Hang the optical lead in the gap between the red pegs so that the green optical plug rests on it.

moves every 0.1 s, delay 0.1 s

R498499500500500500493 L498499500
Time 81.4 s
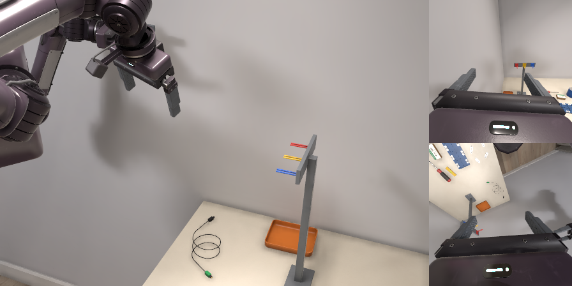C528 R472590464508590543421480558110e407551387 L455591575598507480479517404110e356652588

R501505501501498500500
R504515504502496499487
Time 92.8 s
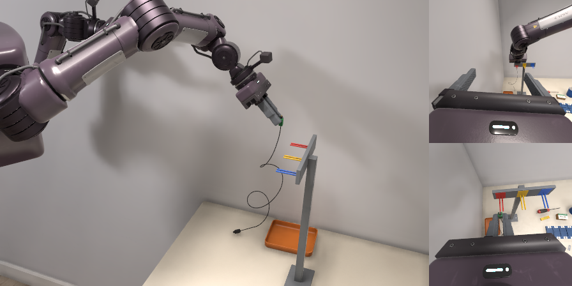C528 R545632525564573475464500407009e470556480 L455591575598507480479517404110e356651588

hold
hold
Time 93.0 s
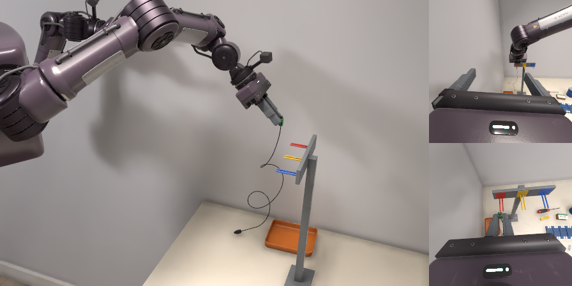C528 R545632525564573475464500407009e470556480 L455591575598507480479517404110e356651588

hold
hold
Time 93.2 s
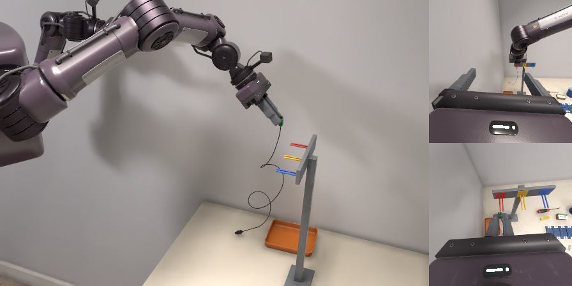C528 R545632525564573475464500407009e470556480 L455591575598507480479517404110e356651588

hold
hold
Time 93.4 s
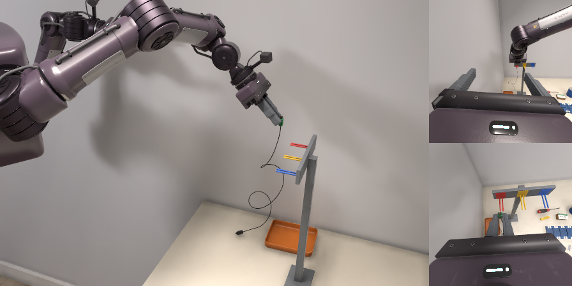C528 R545632525564573475464500407009e470556480 L455591575598507480479517404110e356651588

hold
hold
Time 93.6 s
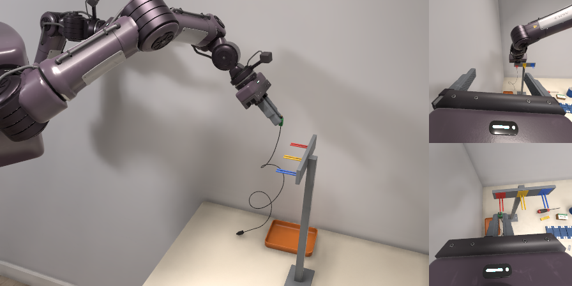C528 R545632525564573475464500407009e470556480 L455591575598507480479517404110e356651588

hold
hold
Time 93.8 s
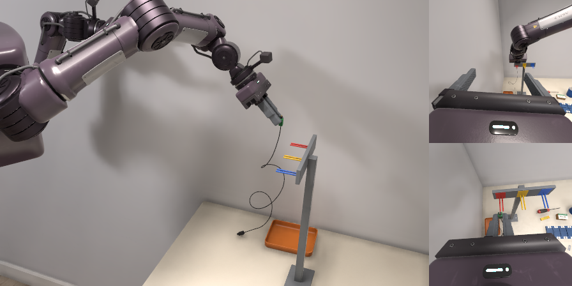C528 R545632525564573475464500407009e470556480 L455591575598507480479517404110e356651588

hold
hold
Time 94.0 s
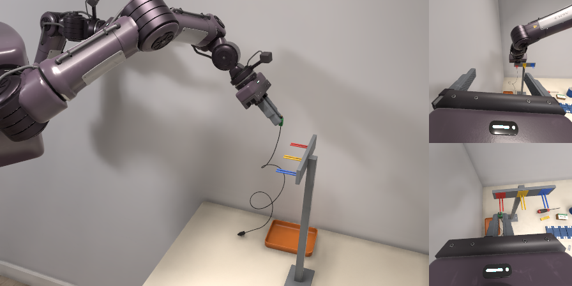C528 R545632525564573475464500407009e470556480 L455591575598507480479517404110e356651588

hold
hold
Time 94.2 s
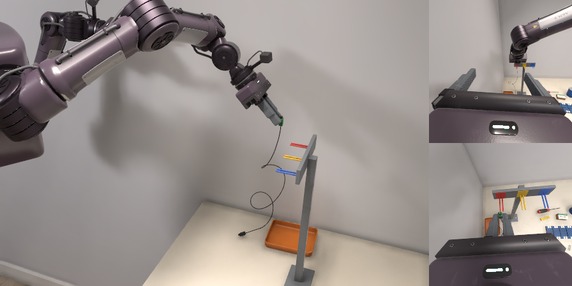C528 R545632525564573475464500407009e470556480 L455591575598507480479517404110e356651588

hold
hold
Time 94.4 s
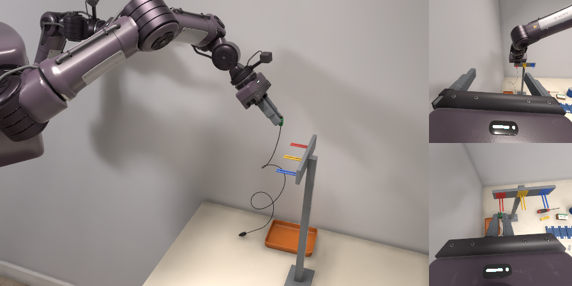C528 R545632525564573475464500407009e470556480 L455591575598507480479517404110e356651588

hold
hold
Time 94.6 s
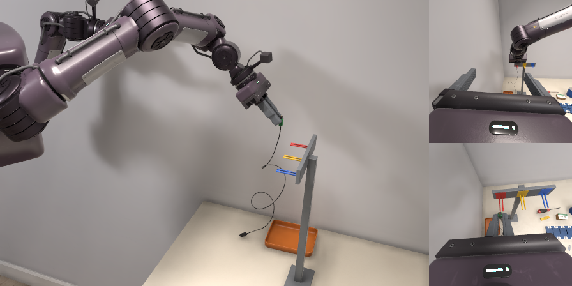C528 R545632525564573475464500407009e470556480 L455591575598507480479517404110e356651588

hold
hold
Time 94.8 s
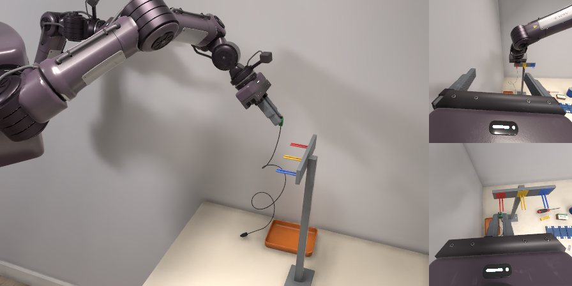C528 R545632525564573475464500407009e470556480 L455591575598507480479517404110e356651588

hold
hold
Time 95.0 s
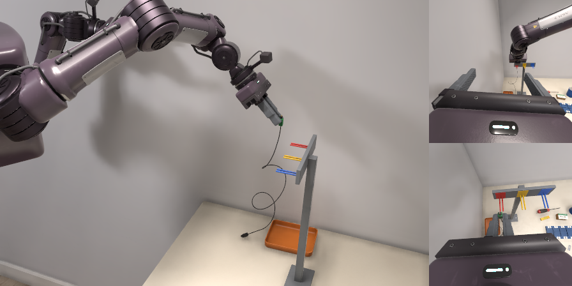C528 R545632525564573475464500407009e470556480 L455591575598507480479517404110e356651588

hold
hold
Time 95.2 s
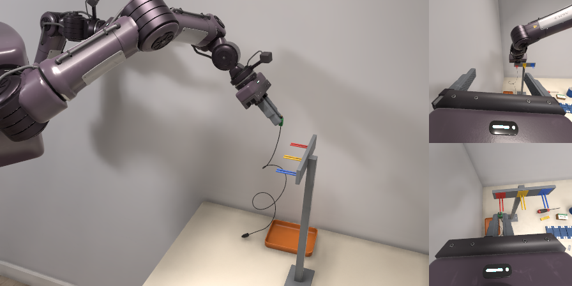C528 R545632525564573475464500407009e470556480 L455591575598507480479517404110e356651588

hold
hold
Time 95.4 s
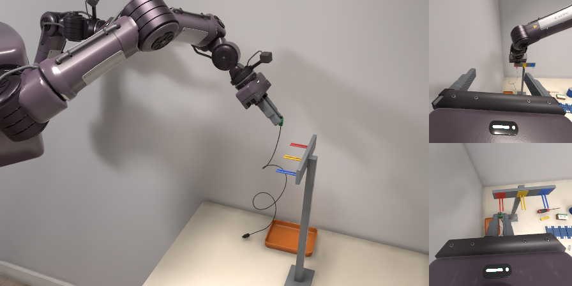C528 R545632525564573475464500407009e470556480 L455591575598507480479517404110e356651588

hold
hold
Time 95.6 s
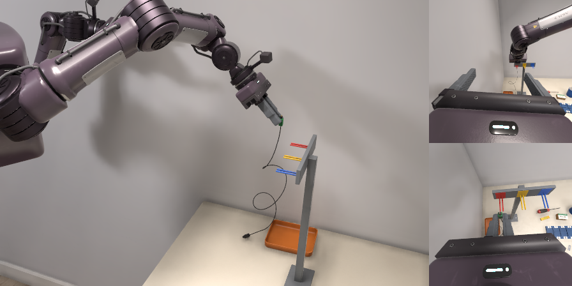C528 R545632525564573475464500407009e470556480 L455591575598507480479517404110e356651588

hold
hold
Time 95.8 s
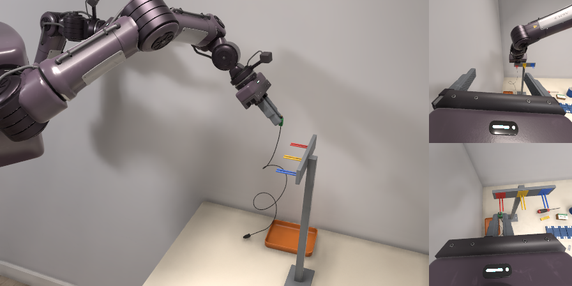C528 R545632525564573475464500407009e470556480 L455591575598507480479517404110e356651588

hold
hold
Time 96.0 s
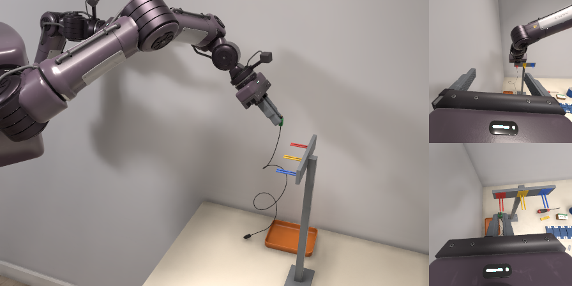C528 R545632525564573475464500407009e470556480 L455591575598507480479517404110e356651588

hold
hold
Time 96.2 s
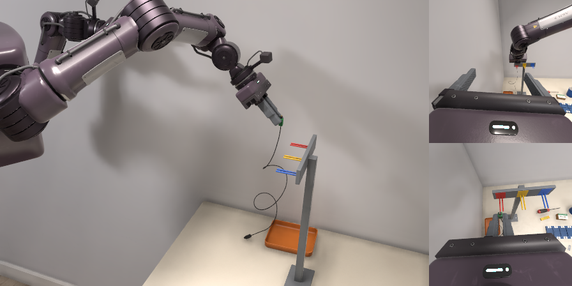C528 R545632525564573475464500407009e470556480 L455591575598507480479517404110e356651588

hold
hold
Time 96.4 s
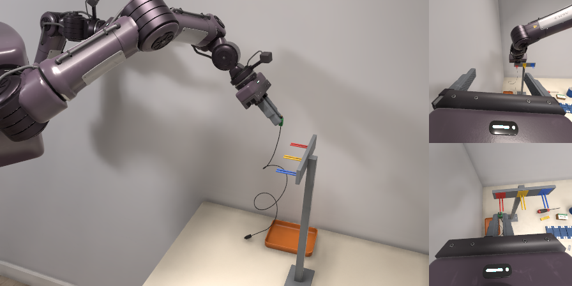C528 R545632525564573475464500407009e470556480 L455591575598507480479517404110e356651588

hold
hold
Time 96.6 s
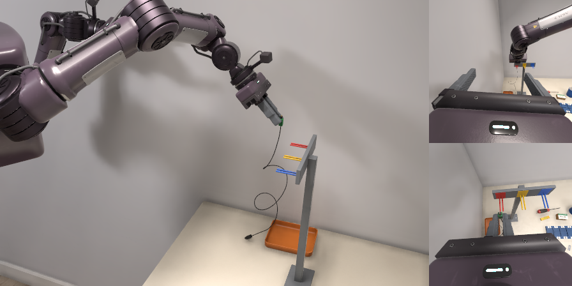C528 R545632525564573475464500407009e470556480 L455591575598507480479517404110e356651588

hold
hold
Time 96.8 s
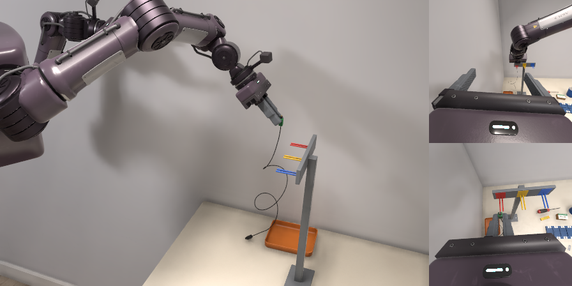C528 R545632525564573475464500407009e470556480 L455591575598507480479517404110e356651588

hold
hold
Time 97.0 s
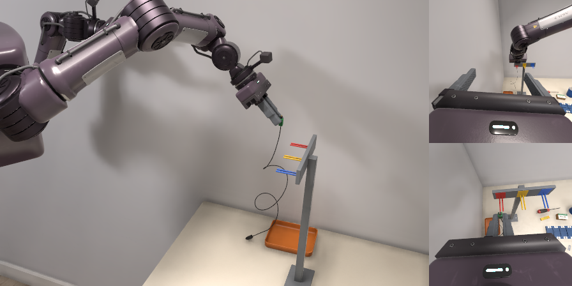C528 R545632525564573475464500407009e470556480 L455591575598507480479517404110e356651588

hold
hold
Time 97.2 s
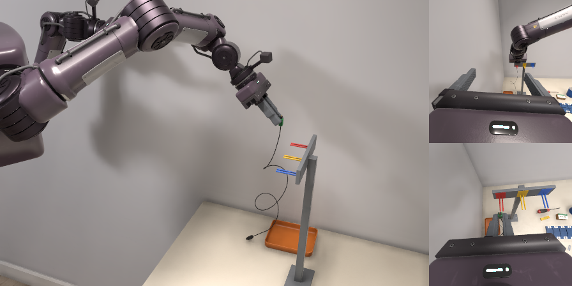C528 R545632525564573475464500407009e470556480 L455591575598507480479517404110e356651588

hold
hold
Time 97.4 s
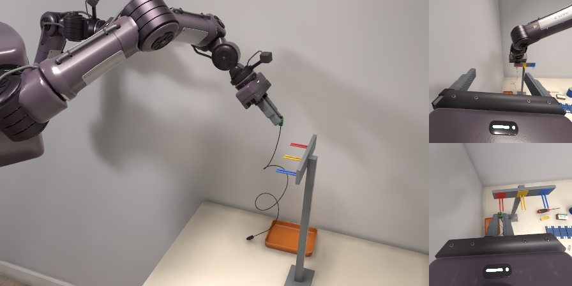C528 R545632525564573475464500407009e470556480 L455591575598507480479517404110e356651588

hold
hold
